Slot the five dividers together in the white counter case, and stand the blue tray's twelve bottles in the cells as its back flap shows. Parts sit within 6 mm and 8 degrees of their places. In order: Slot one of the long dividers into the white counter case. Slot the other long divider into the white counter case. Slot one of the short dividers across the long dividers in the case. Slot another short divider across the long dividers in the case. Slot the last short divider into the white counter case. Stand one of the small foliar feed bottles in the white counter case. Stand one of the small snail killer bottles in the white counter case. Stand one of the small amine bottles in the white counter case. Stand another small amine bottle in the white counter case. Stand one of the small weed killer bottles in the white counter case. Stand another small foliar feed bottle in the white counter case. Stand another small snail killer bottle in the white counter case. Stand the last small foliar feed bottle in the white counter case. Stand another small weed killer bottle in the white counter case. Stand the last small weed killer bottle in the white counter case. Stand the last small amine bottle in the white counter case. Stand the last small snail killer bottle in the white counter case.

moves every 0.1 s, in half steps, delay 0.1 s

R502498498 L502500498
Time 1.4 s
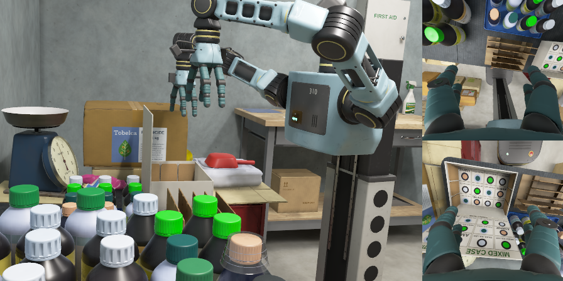C510 R477539615500600500538500407112t519434631i519566631m481566631r481434631e514497681 L496520517500600500462500593112t519566631i519434631m481434631r481566631e567479489

B500503495
B499512481
L504498499 B499524462
B499533446
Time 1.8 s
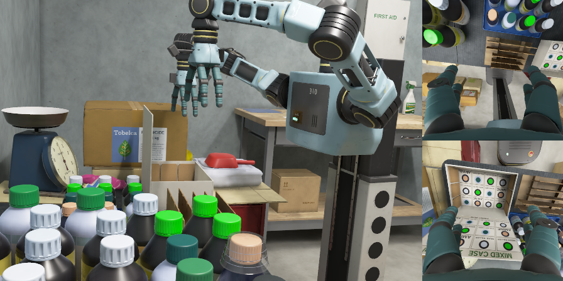C510 R479539617501600500535500406112t519434631i519566631m481566631r481434631e516496681 L495521518501600499465501594112t519566631i519434631m481434631r481566631e566479489

R507496493 B499539437
B498540436
B498536442
B499528454
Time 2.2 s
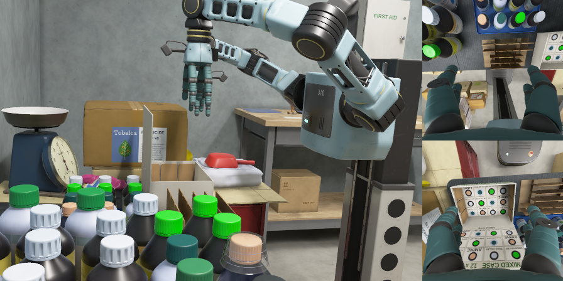C510 R492539622500600500518500402112t519434631i519566631m481566631r481434631e539496680 L491520522500600500482500598112t519566631i519434631m481434631r481566631e555479482

B500517471
hold
hold
hold
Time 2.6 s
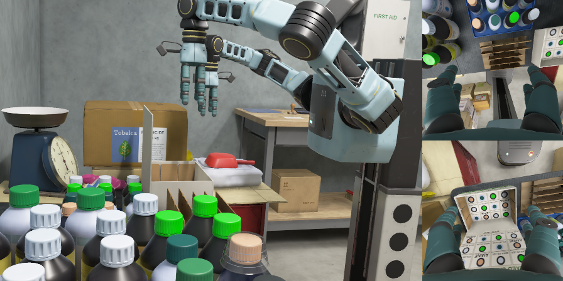C510 R497539624500600500511500401112t519434631i519566631m481566631r481434631e551497678 L488520524500600500489500599112t519566631i519434631m481434631r481566631e548479479

hold
hold
hold
hold
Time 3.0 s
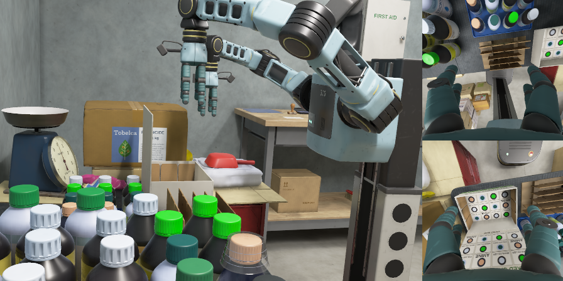C510 R497539625500600500511500401112t519434631i519566631m481566631r481434631e550497678 L488520525500600500489501599112t519566631i519434631m481434631r481566631e548479480

hold
hold
hold
hold
R499508480500506500500t500503500i500497500m500497500r500503500 L515500484
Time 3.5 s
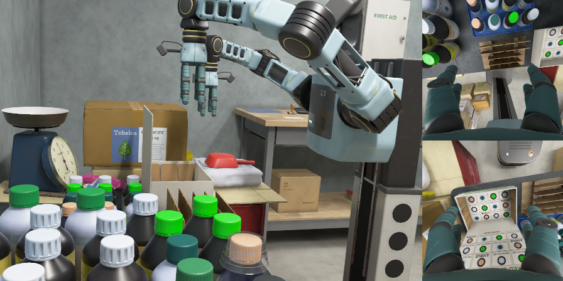C510 R497539625500600500511500401112t519434631i519566631m481566631r481434631e550497678 L488520525500600500489500599112t519566631i519434631m481434631r481566631e548479480

R494520459500514500500t500512500i500488500m500488500r500512500 L529500470
R487538427500524500500t500512500 L549500445
R483550406500534500500t500511500i500489500m500489500r500511500 L565498425
R482556394500542500500t500511499i500490499m500490499r500510499e437478435 L577498411
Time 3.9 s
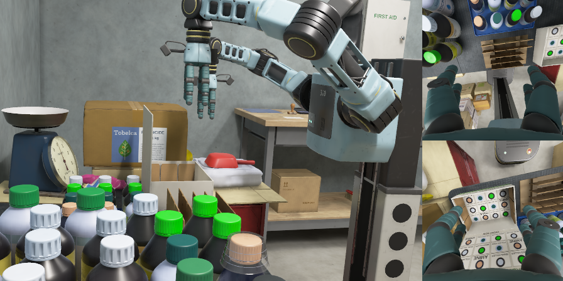C510 R496542620501600500504500400097t519444631i519557632m481557632r481443632e547495675 L492520522500600499489501599112t519566631i519434631m481434631r481566631e551479475

R483558392500548502500t500511500i500489500m500489500r500511500e439478427 L584500404
R482556398500550502500t500511500i500489500m500489500r500511500 L586500402
R483554402498550502500t500512500i500488500m500488500r500512500 L588500403
R482552408498550502500t500512500i500489500m500489500r500511500 L586498404
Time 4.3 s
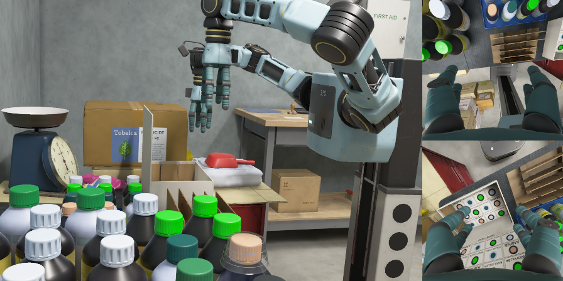C510 R493551602501600501479501402072t519457631i519545631m481545631r481455631e537492664 L504520507499600500489500599112t519566631i519434631m481434631r481566631e563482460

R484552410498550502500t500512500i500489500m500489500r500511500 L583498408e579540436
R484550412500550502500t500512500i500488500m500488500r500512500 L574498419e571538448
R485550415500550502500t500512500i500488500m500488500r500512500 L564500431
R483550414498550502500t500513500i500487500m500487500r500513500 L549500449
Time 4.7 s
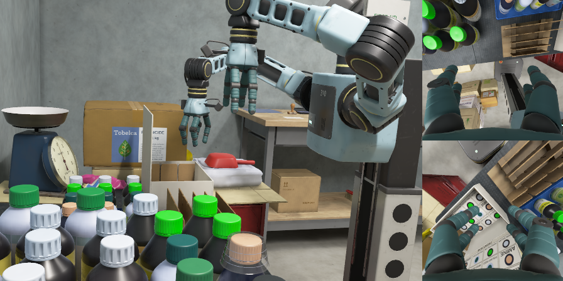C510 R489560588501600501453501412044t519472631i519532631m481532631r481468631e529492652 L517520492499600500489500599112t519566631i519434631m481434631r481566631e577489448

R483550416498550502500t500506500i500487500m500487500r500513500e467512416 L534500467
R483550414498550502500t500505500i500494500m500494500r500506500 L519498483
R484550412498550502500i500494500m500494500r500506500
R484550410498550502500t500506498i500493497m500493497r500507497
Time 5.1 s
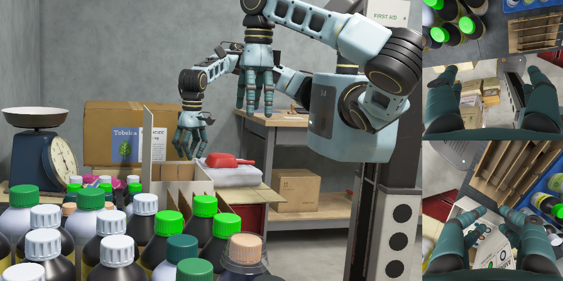C510 R487568573501600501430501428019t519483631i519518632m481518632r481482632e523494638 L524520484500600500489500599112t519566631i519434631m481434631r481566631e583493444

R483552406500550502500t500501499i500498499m500498499r500502499
R481556402500550502500i500499500m500499500r500501500e487542391
R482560398499548504500t500498501
R483558402497544504500
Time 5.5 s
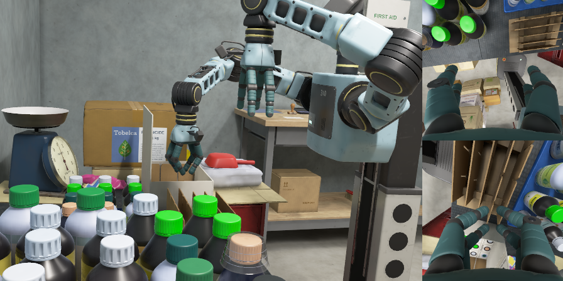C510 R483577558501600501413501451012t519486630i519514630m481514630r481486630e519500622 L524520484500600500489500599112t519566631i519434631m481434631r481566631e583493444

R484552410497538504500
R488542433498528502500
R493530454498518502500
R498516477
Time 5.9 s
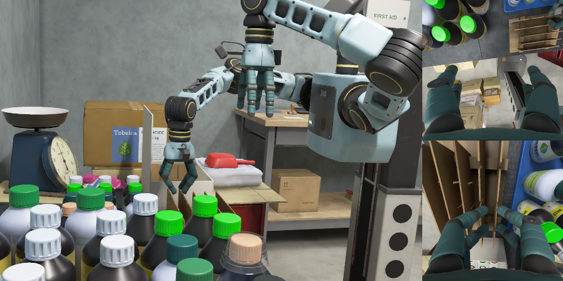C510 R480586543501600501404501471014t519485631i519515631m481515631r481485631e520509605 L524520484500600500489500599112t519566631i519434631m481434631r481566631e583493444

R500508490
hold
hold
R502498502
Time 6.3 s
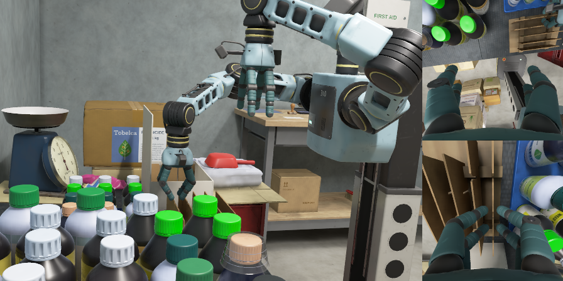C510 R480588540500600500403500475014t519485631i519515631m481515631r481485631e520511601 L524520484500600500489500599112t519566631i519434631m481434631r481566631e583493444

hold
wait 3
R503498505 L505498505
hold
hold
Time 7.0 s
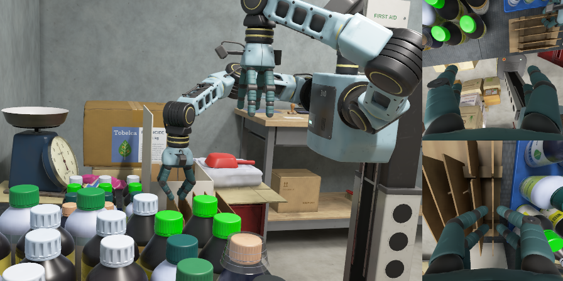C510 R480588540500600500403500475014t519485631i519515631m481515631r481485631e520511602 L524520484500600500489500599112t519566631i519434631m481434631r481566631e583493444

R501498504
hold
L502498502
hold
R502504502
R500514502
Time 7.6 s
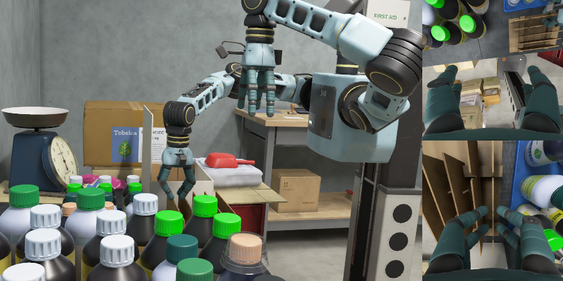C510 R480588540500600500403500475014t519485631i519515631m481515631r481485631e520511602 L524520484500600500489500599112t519566631i519434631m481434631r481566631e583493444

R500526502
R500534502
R502534502t500505500i500495500m500495500r500505500
R502526502
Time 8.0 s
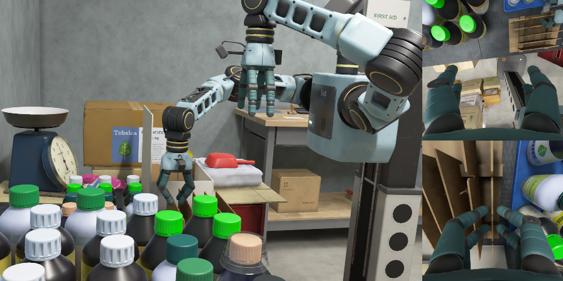C510 R479592540500600500403500475013t519485631i519514631m481514631r481486631e520514601 L524520484500600500489500599112t519566631i519434631m481434631r481566631e583493444

R504518503t500505500i500495500m500495500r500505500
R502508502t500505500i500495500m500495500r500505500
Rt500505500i500495500m500495500r500505500
Rt500503500i500497500m500495500r500505500
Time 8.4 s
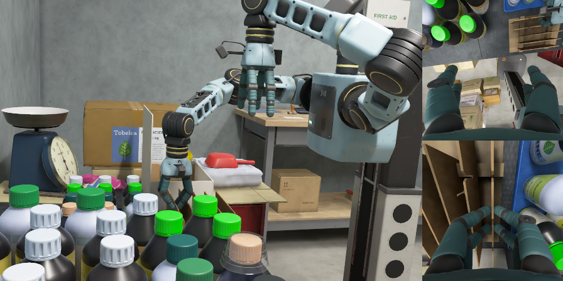C510 R480595540500600500403500475001t519492631i519509631m481509631r481491631e520516601 L524520484500600500489500599112t519566631i519434631m481434631r481566631e583493444

Rt500508496i500487494m500487494r500513494
Rt500516490i500475484m500475484r500524484
R502496502t500522485i500467475m500467475r500533475
R502478502i500468476m500468476r500532476e502484498
R504454503t500521487i500469477m500469477r500531477e502470502
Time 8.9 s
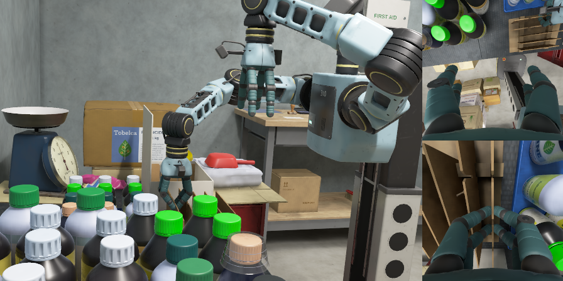C510 R479596540500600500403500475000t519494630i519506630m481506631r481494631e520516601 L524520484500600500489500599112t519566631i519434631m481434631r481566631e583493444

R503426509i500469478e500454510
R501408516t500520488e501446522
R498402536
R495406560
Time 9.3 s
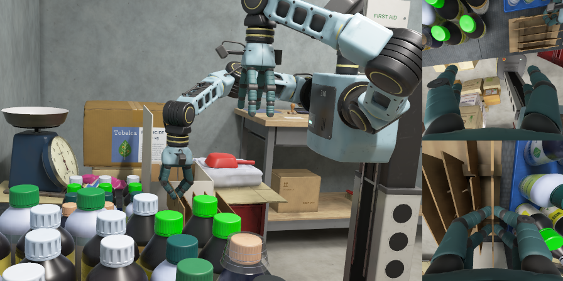C510 R479586541500600500403500475000t519494630i519506630m481506631r481494630e520509603 L524520484500600500489500599112t519566631i519434631m481434631r481566631e583493444

R492418586502500500500
R491430608
R488444624504500501500e506454600
R487458636e510462603
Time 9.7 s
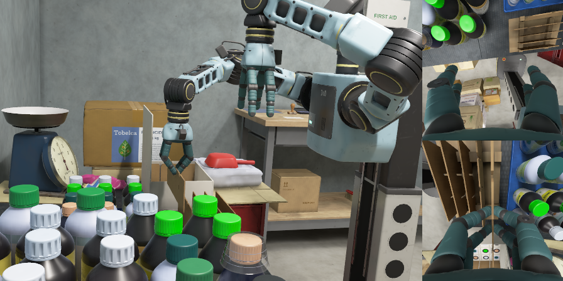C510 R478572552499600500403499475000t519494630i519506630m481506631r481494630e520499615 L524520484500600500489500599112t519566631i519434631m481434631r481566631e583493444

R484470639e514472601
R481480643504500499500e517484600
R479492643e517496594
R475502644504500499500e520502588
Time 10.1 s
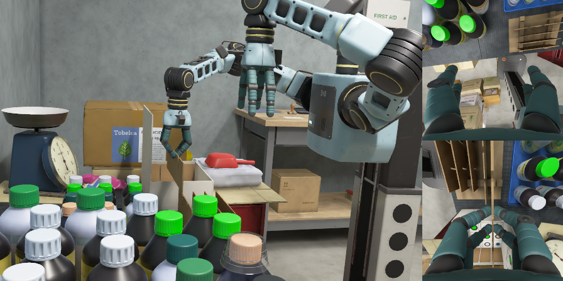C510 R475566574498600501403499475000t519494630i519506630m481506631r481494630e522494632 L524520484500600500489500599112t519566631i519434631m481434631r481566631e583493444

R473508644e522506580
R472508641504502501500e522514576
R472510639e519530574
R470510637504500501500
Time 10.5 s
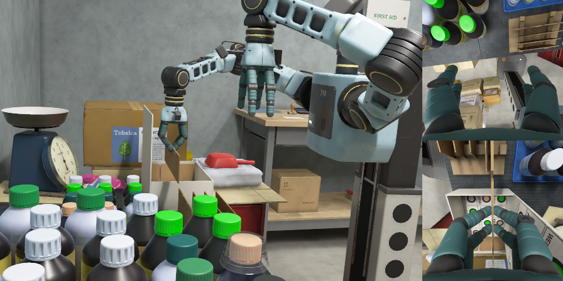C510 R471567597499600503403500475000t519494630i519506630m481506631r481494630e526494647 L524520484500600500489500599112t519566631i519434631m481434631r481566631e583493444

R472510625
R475510607
R481508580
R489508555
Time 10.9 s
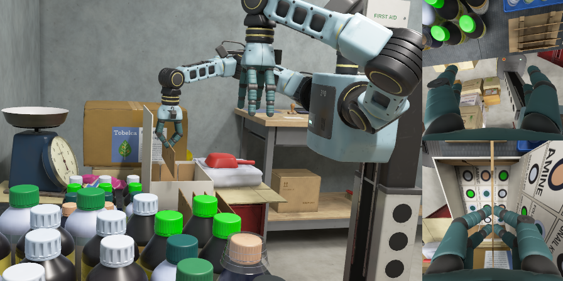C510 R466568618499600504403500475000t519494630i519506630m481506631r481494630e529499658 L524520485500600500489500599112t519566631i519434631m481434631r481566631e583493444

R495504530
hold
hold
R502500500502502500500
